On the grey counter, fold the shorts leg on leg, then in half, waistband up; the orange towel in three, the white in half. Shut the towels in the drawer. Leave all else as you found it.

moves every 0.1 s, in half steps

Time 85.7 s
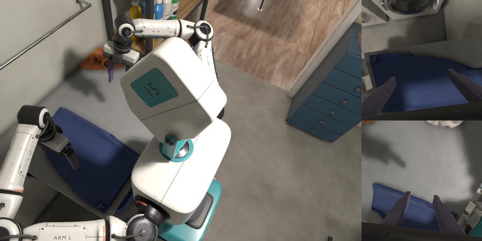C556 R460704427485598486595510469055e541652456 L420716343499600500411499545127e422660269

R488506496497502500500 L491504508504500498497
R473514493494506501503 L484508518505496496491
R456522489493510500500 L474512528508492496500
R445528487492512501505 L470514537512492494489
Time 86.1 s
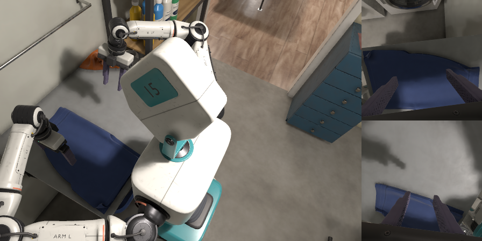C556 R453707425484597483593509464060e537653455 L416718348502600505409500542111e422661270

R437532484490512503500 L465516541515490494500
R433532483488514503500 L462518544515488494492
R432532484488516503500 L461520546515488494500
R434534486488516503504 L461520546516490495493
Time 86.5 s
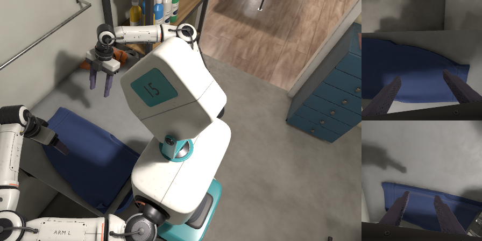C556 R438715421481595476588506453064e526656453 L407722358507598516406501534096e421666274

R436532485486516505500 L463520543516490495500
R438532486486516505503 L465518541518488493492
R440532490488516503500e462516487 L466518539518488493500
R444530491488516503500 L466520539516488495492
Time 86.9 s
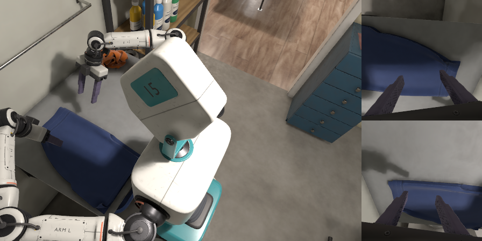C556 R424722418476592469582502442067e516660450 L399726367510595529403502526080e420671277

R448528494488516503500 L467520538515488494500
R449528495488514503500 L469520535515488494500
R452530494490512503500 L471520533514492495500
R454530496495508504503 L472520531510494497497
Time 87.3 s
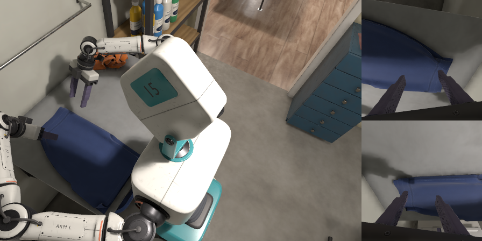C556 R413729416471589464575498434067e509666447 L392731374512591540402505519077e419676281

R456528499496506502500 L473522530507494498500
R456528499496508502500 L473522527507494498500
R457528498496508502500 L473522527507494498500
R460526497494506501500 L475520527507496498497
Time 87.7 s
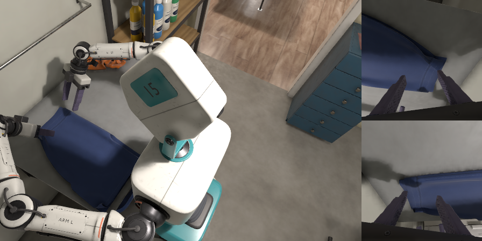C556 R404735416469587462572496431070e501671442 L386736380512589544401506515074e420680287

R461526499493506502500 L477522525507496498500
R463526500495508504500 L475522524508494499500
R464524501496508502500 L475522524508494499500
R467524501496506502500 L479522522507494498497
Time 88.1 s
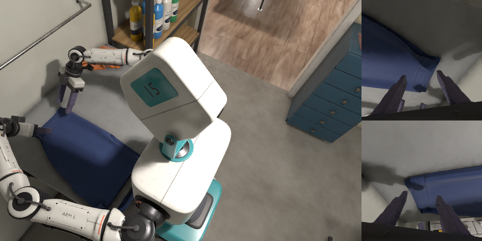C556 R396740416466585460569493427070e494677436 L381741386513586550401508512071e421684294

R472522501496506502500 L480522520507496498500
R476520505497506500500 L484520515504496498500
R482516504497506500500 L489514512503496500500
R487510500 L491510508503498500500
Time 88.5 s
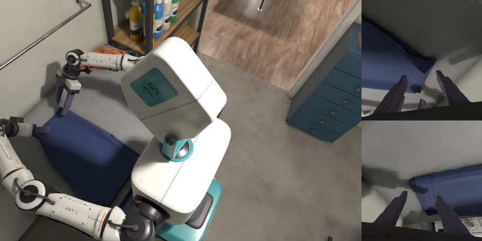C556 R391744416464584459565491425070e489681430 L378744389513584553401509510071e422687300

R494504501499502502500
hold
R499500502 L500500500
hold
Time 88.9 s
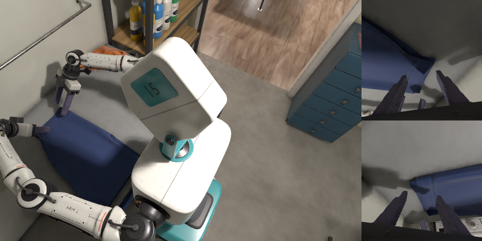C556 R390745416463583459565491425070e489682429 L377745389513584553401509510071e423687301

hold
hold
R499502502 L500502500
R499504502 L500506500501498498500
R500508500498500499500 L499510502
